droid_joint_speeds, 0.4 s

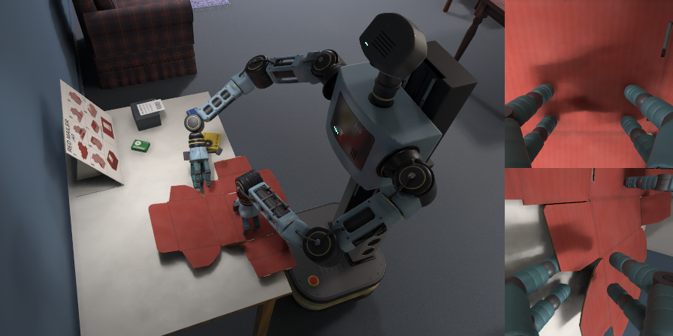R joints 47 50 -73 66 135 -56 -108, 514 -204 675, 12 81 -58, -6 59 81, 40, tips 18 -28 131, 19 28 131, -19 28 131, -19 -28 131. L joints 58 11 -88 85 59 -83 -15, 406 -23 654, 0 0 -100, 1 100 0, 69, tips 18 43 131, 19 -42 131, -19 -43 131, -19 43 131. Torso joints 580. Base. Camera 679 622 1839, -25 -57 -79, -94 34 5

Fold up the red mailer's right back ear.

[-0.53, -0.19, 0.98, 0.00, -0.74, -0.29, 0.26, 0.64, 0.000, 0.000, 0.000, 0.000, 0.000, 0.000, 0.000, 0.000, 0.000, 0.000, 0.000, 0.000, 0.00, 0.00, 0.00, 0.00, 0.00, 0.00, 0.00, 0.35, 0.003, 0.002, 0.003, 0.000, 0.000, 0.000, 0.000, 0.000, 0.000, 0.000, 0.000, 0.000, 0.000, 0.000, 0.000, 0.000]
